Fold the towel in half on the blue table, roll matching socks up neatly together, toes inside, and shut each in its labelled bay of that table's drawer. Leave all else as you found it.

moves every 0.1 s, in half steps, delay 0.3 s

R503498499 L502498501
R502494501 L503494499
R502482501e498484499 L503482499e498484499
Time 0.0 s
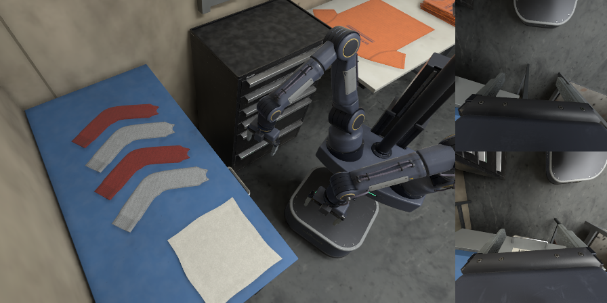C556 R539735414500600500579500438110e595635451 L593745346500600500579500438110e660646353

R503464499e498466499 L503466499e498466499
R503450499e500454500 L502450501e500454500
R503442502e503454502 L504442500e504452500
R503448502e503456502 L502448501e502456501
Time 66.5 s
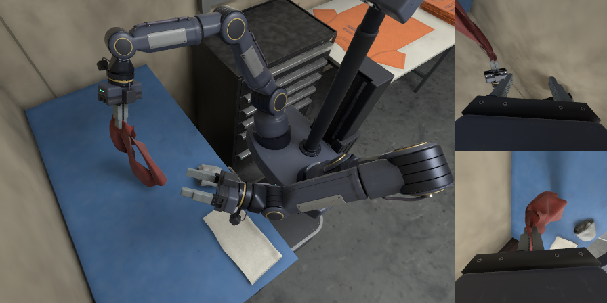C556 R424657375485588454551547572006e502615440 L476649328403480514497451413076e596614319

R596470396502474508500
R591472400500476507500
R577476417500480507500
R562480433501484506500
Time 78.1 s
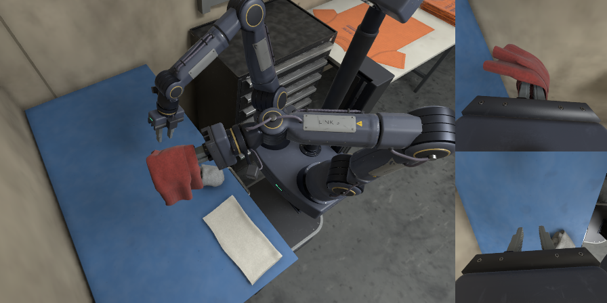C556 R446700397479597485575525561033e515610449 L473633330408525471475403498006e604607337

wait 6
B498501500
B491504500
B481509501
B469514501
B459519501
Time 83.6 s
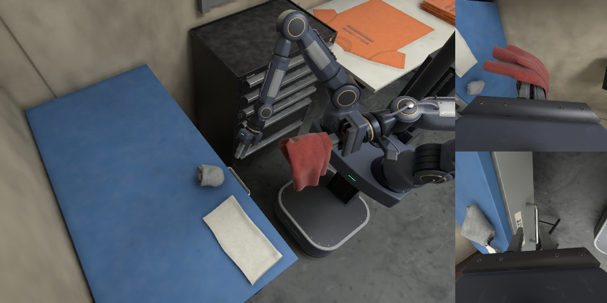C556 R517752410463580453565558548033e555637474 L549633341408525469475403497006e680607349

R480544469
R486530478500500500479
R494516488
R497506493
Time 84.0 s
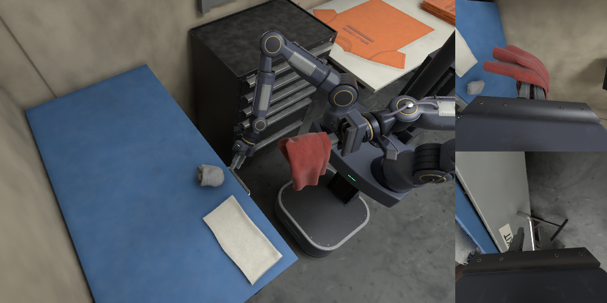C556 R512768405460575447563565543030e543659479 L549633341408525469475403497006e680607349

hold
R501506496
R501506496501500498497
R501506496501500498497
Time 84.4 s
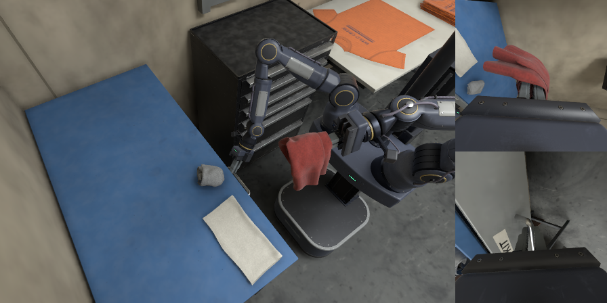C556 R510772403460574447562565543012e541663476 L549633341408525469475403497006e680607349

R501506496500500500504
hold
hold
hold
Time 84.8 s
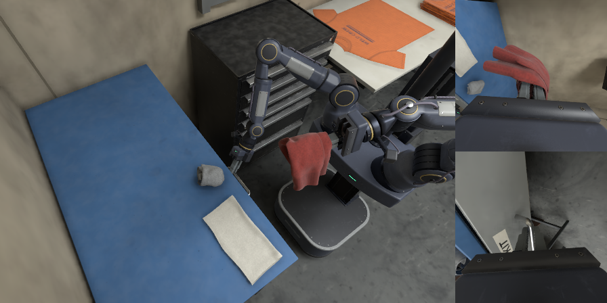C556 R510772403460575447562565544012e541662475 L549633341408525469475403497006e680607349

R509506501501500496500
R519506508502500494500
R538506522506500492500
R558508536508500489500
R579508551510500482500e514476515
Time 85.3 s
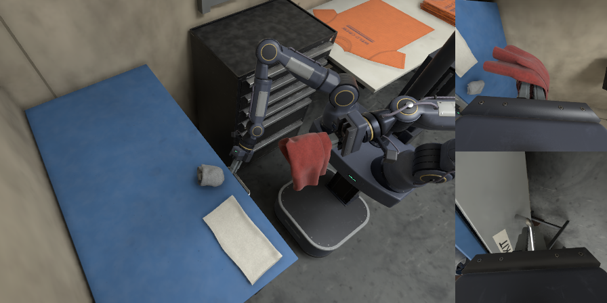C556 R510772403460575447562565544012e541662475 L549633341408525469475403497006e680607349

R589508557511500481500e517474517
R602508567512500479500e520470517
R606510569513500478500e520470514
R611510572514500476500e520472517
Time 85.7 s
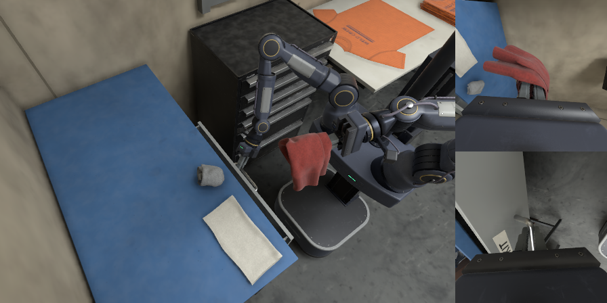C556 R522772412466580451567557547012e544656478 L549633341408525469475403497006e680607349

R609510571513500478500e519478518
R611510572513500478500e516482519
R609508571513502478500e515488520
R604508568513502478500e513492516
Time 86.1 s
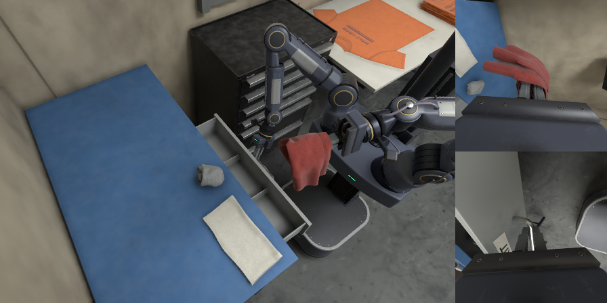C556 R542772425477588459573544552012e549650482 L549633341408525469475403497006e680607349

R597508563512502479500e511496515
R583508553510502482500e508500513
R570508544508502486514e504504512
R550506530505502489500e500508510
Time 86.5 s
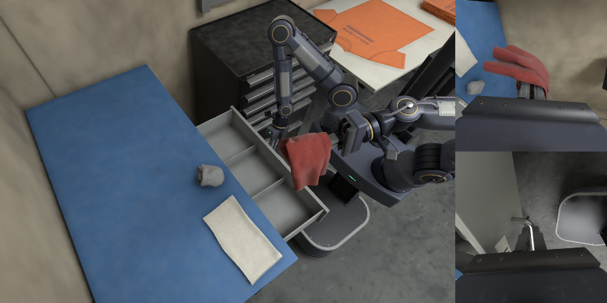C556 R561772439488593467578530555012e553646486 L549633341408525469475403497006e680607349

R535506520505502493500e497508508
R520506509
R509500504
R508498503500500497500
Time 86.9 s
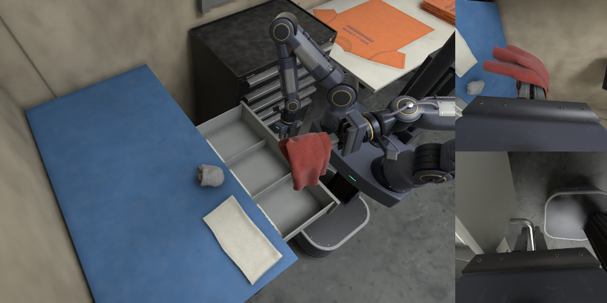C556 R572773445494596471580522556026e554647488 L549633341408525469475403497006e680607349

hold
hold
R504500501
hold
